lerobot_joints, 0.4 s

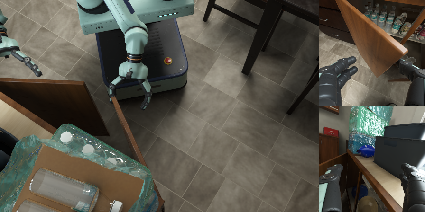R joints 60 16 -9 136 69 96 -118, 460 -507 865, 98 19 -7, 20 -97 14, 152, tips 0 -92 177, 15 90 178, -15 90 178. L joints -85 78 -62 125 127 40 -15, 562 -105 684, 63 -26 -74, -35 -94 3, 106, tips 0 77 174, 15 -52 178, -15 -52 178. Torso joints 308. Camera 1152 -76 2012, -38 6 -92, 20 98 -2
{"right_j1.pos": 60.2, "right_j2.pos": 15.7, "right_j3.pos": -9.2, "right_j4.pos": 135.5, "right_j5.pos": 68.9, "right_j6.pos": 95.6, "right_j7.pos": -117.5, "right_grip.pos": 100, "right_thumb_x.pos": 0.0, "right_thumb_y.pos": -91.8, "right_thumb_z.pos": 176.7, "right_index_x.pos": 15.2, "right_index_y.pos": 90.1, "right_index_z.pos": 178.2, "right_middle_x.pos": -15.2, "right_middle_y.pos": 90.1, "right_middle_z.pos": 178.2, "left_j1.pos": -85.2, "left_j2.pos": 77.7, "left_j3.pos": -61.7, "left_j4.pos": 125.2, "left_j5.pos": 127.2, "left_j6.pos": 40.4, "left_j7.pos": -15.1, "left_grip.pos": 70, "left_thumb_x.pos": 0.0, "left_thumb_y.pos": 76.6, "left_thumb_z.pos": 173.9, "left_index_x.pos": 15.2, "left_index_y.pos": -52.0, "left_index_z.pos": 178.1, "left_middle_x.pos": -15.2, "left_middle_y.pos": -52.0, "left_middle_z.pos": 178.1, "t1.pos": 307.6}

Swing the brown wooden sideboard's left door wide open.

{"right_j1.pos": 60.0, "right_j2.pos": 15.8, "right_j3.pos": -9.1, "right_j4.pos": 135.5, "right_j5.pos": 69.3, "right_j6.pos": 95.2, "right_j7.pos": -117.4, "right_grip.pos": 100, "right_thumb_x.pos": 0.0, "right_thumb_y.pos": -91.7, "right_thumb_z.pos": 176.7, "right_index_x.pos": 15.2, "right_index_y.pos": 90.1, "right_index_z.pos": 178.2, "right_middle_x.pos": -15.2, "right_middle_y.pos": 90.1, "right_middle_z.pos": 178.2, "left_j1.pos": -77.4, "left_j2.pos": 79.1, "left_j3.pos": -68.9, "left_j4.pos": 133.8, "left_j5.pos": 124.7, "left_j6.pos": 57.3, "left_j7.pos": -32.1, "left_grip.pos": 63, "left_thumb_x.pos": 0.0, "left_thumb_y.pos": 53.9, "left_thumb_z.pos": 176.7, "left_index_x.pos": 15.2, "left_index_y.pos": -52.3, "left_index_z.pos": 178.0, "left_middle_x.pos": -15.2, "left_middle_y.pos": -52.3, "left_middle_z.pos": 178.0, "t1.pos": 307.6}
